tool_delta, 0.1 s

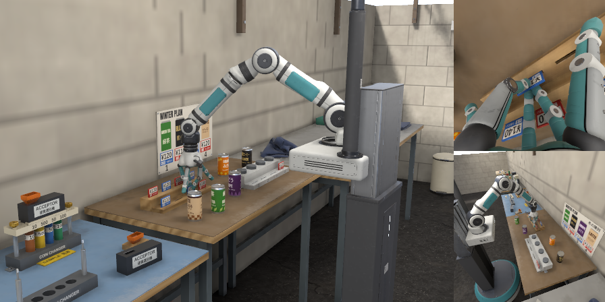R -147 607 2082, 0 100 0, -88 0 48, 3, tips 0 -10 148, 108 -35 133, 6 7 151, -7 7 150, -109 -35 133. Base. Camera 656, 0 21 98, 100 0 0

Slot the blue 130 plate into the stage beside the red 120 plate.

R500500501500500500497t500514491i497501502m491489488r509490489l504501503 B500500500
